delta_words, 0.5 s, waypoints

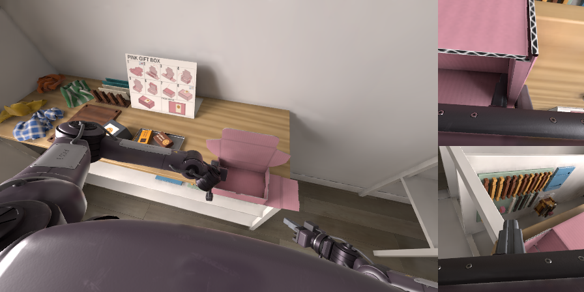R 279 708 119, -42 68 60, -89 -44 -13, 0. L -10 655 336, 13 79 60, -97 -1 22, 9. Base. Head 12 55. Camera 1553, 0 82 57, 100 0 0

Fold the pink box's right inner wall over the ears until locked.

R right 1 away 11 cw 1 open 1 L down 10 near 1 cw 1 close 9 B500500500
